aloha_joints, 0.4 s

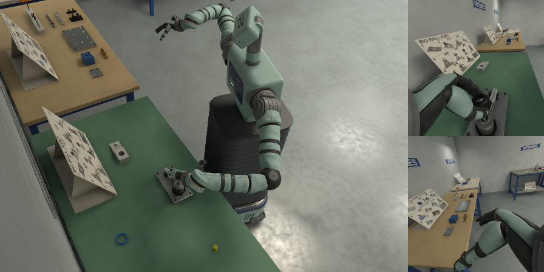R joints -40 84 62 143 -163 106 -67, 358 -459 1148, 78 9 -62, 1 -99 -13, 81, tips 13 -10 103, 18 89 104, 3 90 105. L joints 21 68 -10 95 131 -78 13, 450 322 961, -26 -49 -83, -88 48 0, 28, tips 13 -17 105, 20 -57 106, 6 -58 105. Torso joints 268. Base. Camera 717 1206 2235, -25 -62 -74, -95 30 8
[0.360, 1.184, -0.179, 1.659, 2.280, -1.361, 0.235, 0.34, 0.013, -0.017, 0.105, 0.020, -0.057, 0.106, 0.006, -0.058, 0.105, -0.700, 1.472, 1.075, 2.503, -2.842, 1.857, -1.167, 1.00, 0.013, -0.010, 0.103, 0.018, 0.089, 0.104, 0.003, 0.090, 0.105, 0.268, 0.000, 0.000, 0.000]

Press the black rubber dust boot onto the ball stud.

[0.360, 1.168, -0.186, 1.648, 2.268, -1.358, 0.223, 0.16, 0.013, -0.024, 0.104, 0.019, -0.054, 0.105, 0.006, -0.055, 0.104, -0.700, 1.472, 1.075, 2.503, -2.842, 1.857, -1.166, 1.00, 0.013, -0.010, 0.103, 0.018, 0.089, 0.104, 0.003, 0.090, 0.105, 0.268, 0.000, 0.000, 0.000]
